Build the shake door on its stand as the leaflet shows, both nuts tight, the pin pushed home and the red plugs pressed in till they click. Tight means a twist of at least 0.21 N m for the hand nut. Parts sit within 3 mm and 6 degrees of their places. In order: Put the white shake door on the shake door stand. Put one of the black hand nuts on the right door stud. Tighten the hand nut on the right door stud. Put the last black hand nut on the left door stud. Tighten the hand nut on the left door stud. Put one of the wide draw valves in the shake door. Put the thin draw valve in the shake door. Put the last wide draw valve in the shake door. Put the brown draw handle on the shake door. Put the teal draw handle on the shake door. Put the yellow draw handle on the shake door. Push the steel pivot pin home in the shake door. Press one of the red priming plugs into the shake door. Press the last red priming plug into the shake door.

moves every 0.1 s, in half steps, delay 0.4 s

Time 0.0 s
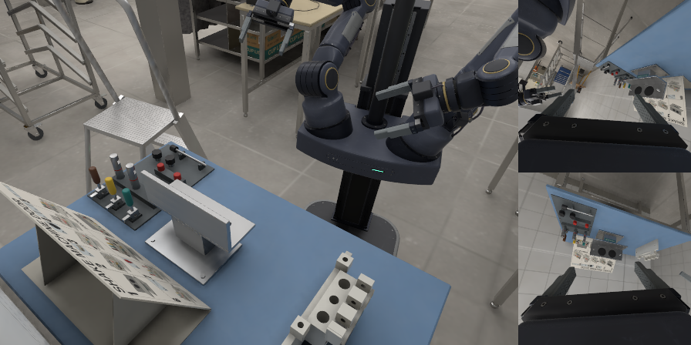C541 R501598501466557425594519471110e587589580 L567606425420551532479526406110e663551462

hold
B502497498
B506488492
B513475485
B519462478
B524452472
B527445467
B528442465
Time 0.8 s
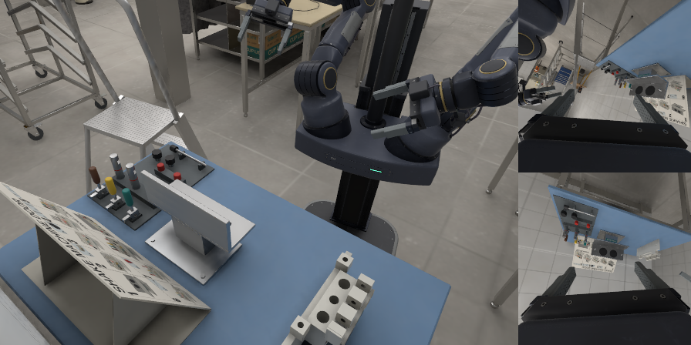C541 R499597502464557426593519470110e585589580 L563606425420550533478526406110e660551461

B528442464
B527444466
B524451471
B520459476
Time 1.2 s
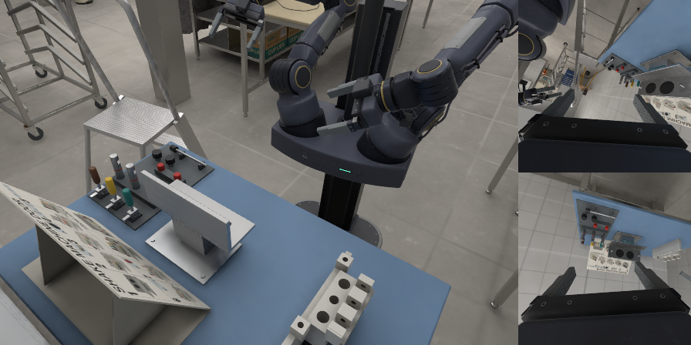C541 R472598512458557430590519461110e565589581 L529607429424551540469526409110e628551455

B515471482
B508484490
hold
hold
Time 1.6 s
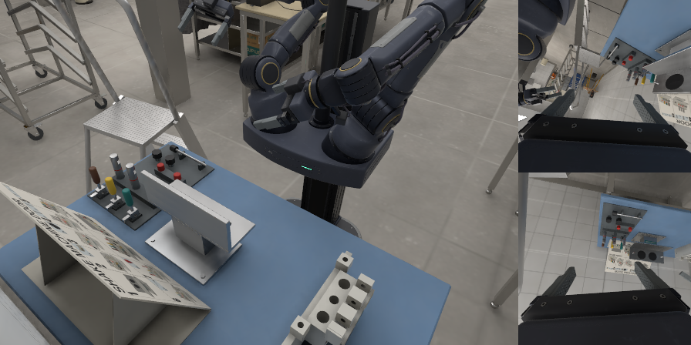C541 R449598523452557433586518453110e548589583 L498607435428551547461526412110e600551452

hold
hold
hold
hold
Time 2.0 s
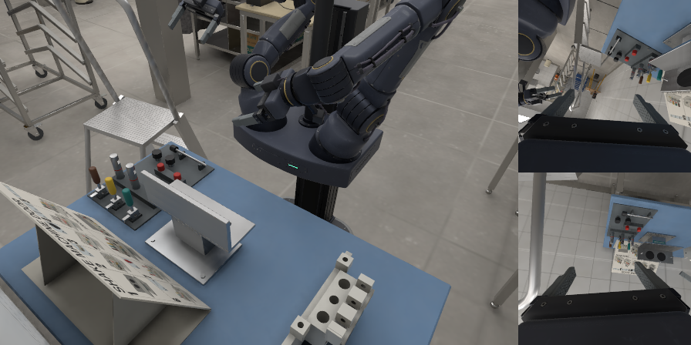C541 R445598525451557434586519452110e545589584 L493606437428551548460526412110e595551452

hold
R498506493508496503460 L506502489492504501484
R494516485515490507460 L511506476483508502500
R488532473528478512460 L519514454469514501500
R481544462540468517500 L527520434455520502500
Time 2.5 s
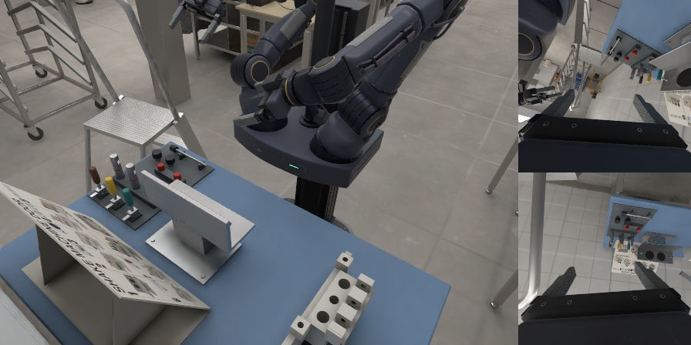C541 R445598525451557434586519452110e545589584 L493607437428551548460526412110e595551452

R479550455546462519460 L532524421448526502500
R480552454548460517460 L536524416446530501500
R480552451546456516467e415444501 L537524415446534498500
R479552453544454515500e407442495 L536524416447536496500
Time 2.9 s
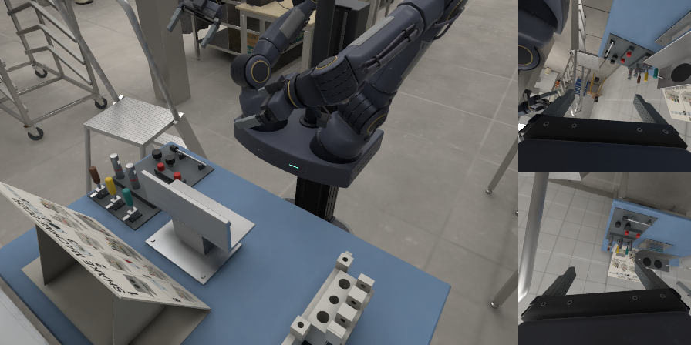C541 R444601522453562437588528461108e542586585 L495608432430556545455515412108e594551452

R479552455544452512500e406442484 L536524416448538495500
R480552454543450511500e401440470 L539524416449540493500
R480552454541448509500e400444462 L539524416452542493500
R480552454541446507500 L540522414453544491500
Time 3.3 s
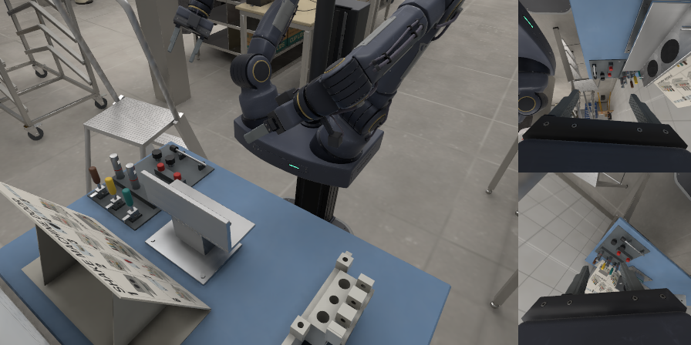C541 R439612512461576448589546500050e527575586 L502613415438571535437483424094e591551449

R482550455538446504500 L540522414455544490500
R480550454536444503500 L540522414454546487500
R482550455533444500500 L539522416458546485500
R481550457532442498500 L539520416461548482500
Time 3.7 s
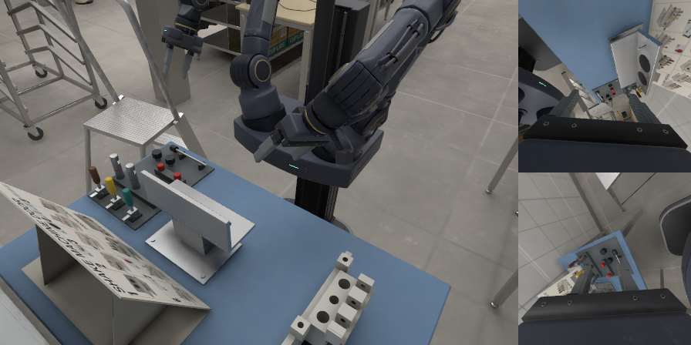C541 R435624502473589463574544550046e501560578 L511618395451585522417462460094e585552443

R482550455529440495500 L540520414462550480500
R481550457529440492500 L541520415463550479500
R482550455526444490500 L541520415466550478500
R481550457522448492500 L540522417472548478500
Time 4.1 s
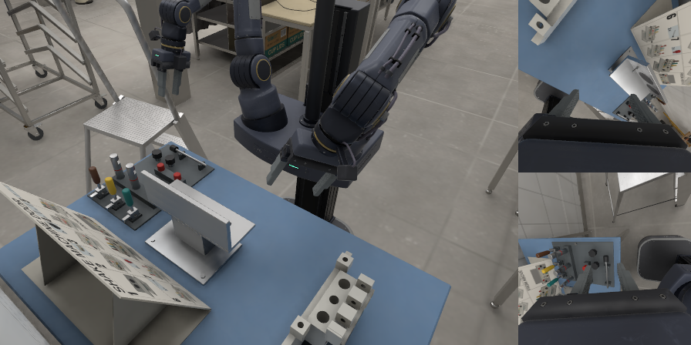C541 R431633493482595476551530581046e486554567 L518623380463592510407463496094e582553438

R481556457516460492500 L538526423476540479500
R482560458509474495500 L535532430482530484500
R484564459505486497500 L532540434487522487500
R484560462 L528546438492512494500
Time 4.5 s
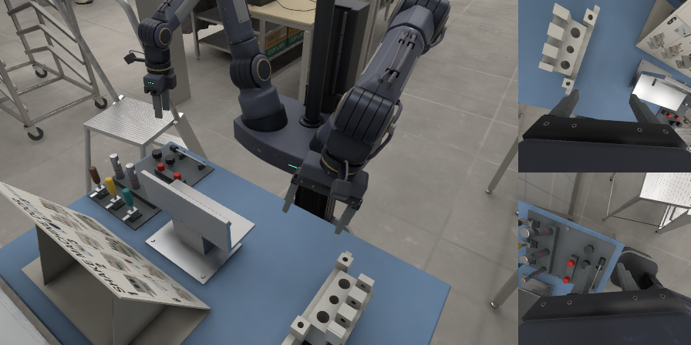C541 R427644484495600492513509599046e469551547 L526627362478598496409481537094e577556431

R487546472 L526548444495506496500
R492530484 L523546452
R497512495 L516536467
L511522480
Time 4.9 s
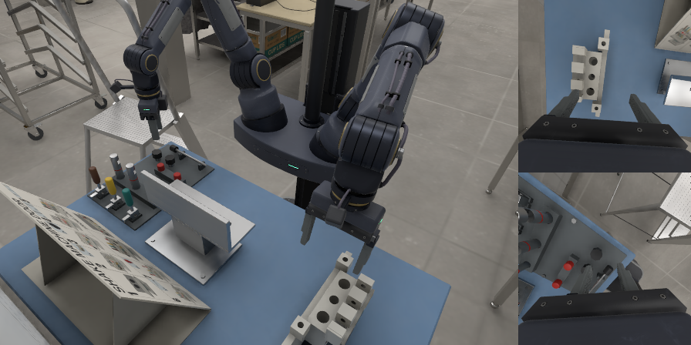C541 R423657475500600500492500600046e457554530 L533634347488599488419498559094e573561423

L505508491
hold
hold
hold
